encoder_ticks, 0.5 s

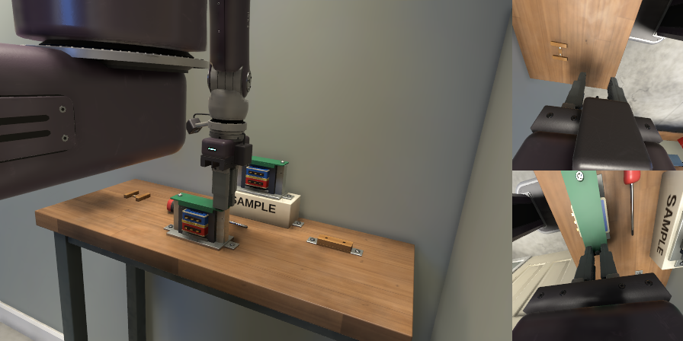R joints -16 37 38 94 0 12 107, 395 -95 91, -1 0 -100, 100 -1 -1, 15. L joints 4 22 41 102 -1 15 -93, 381 213 148, -1 0 -100, -100 0 1, 43. Torso joints 853. Base. Camera -141 -394 323, 88 39 -27, 42 -90 7
1870,2467,2476,3112,2043,2188,3264,15,2094,2301,2511,3208,2034,2223,989,43,853,0,0,2048

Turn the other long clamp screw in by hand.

1868,2465,2474,3119,2035,2184,2501,15,2094,2300,2511,3208,2034,2223,989,43,853,0,0,2048
